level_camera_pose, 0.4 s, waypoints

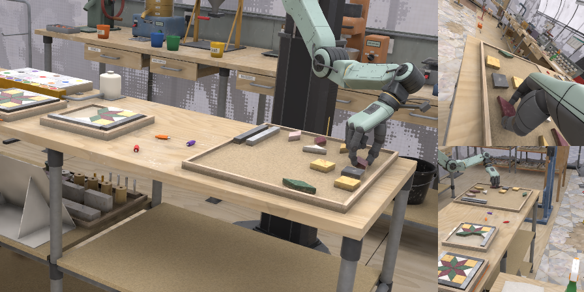R 440 500 1532, -3 100 -1, -92 -3 -38, 16, tips 20 32 148, 20 80 150, 8 53 83, -13 49 74. Base. Camera 535, 2 31 95, 100 -8 0
R610625633497600499408497462016t500500500i500500500m500500500r500500500 B500500500

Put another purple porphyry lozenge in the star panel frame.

R610624633497600499408497462001t502519495i503481495m500500495r500501496
